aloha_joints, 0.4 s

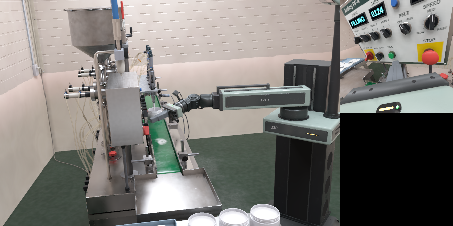R joints 51 12 71 -33 106, 619 -500 265, 93 -33 -18, -34 -94 0, 0. Torso joints 611. Camera 1861 621 824, -74 -60 -30, -62 79 -5
[0.896, 0.012, 1.238, -0.580, 1.853, 0.00, 0.611]

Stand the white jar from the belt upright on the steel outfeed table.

[1.057, 0.007, 1.149, -0.685, 1.906, 0.36, 0.611]
